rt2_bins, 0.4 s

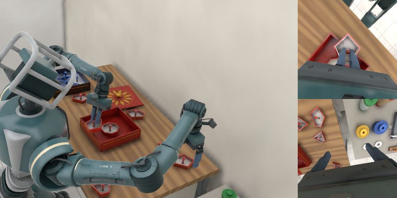R 499 -334 241, 0 0 -100, 0 -100 0, 110. L 339 137 126, -31 -18 -93, -51 86 0, 13. Base. Camera -192 -1029 1103, 48 68 -55, 85 -53 9

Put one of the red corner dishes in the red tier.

0 128 128 128 128 128 128 0 153 100 126 129 127 150 255 128 128 128
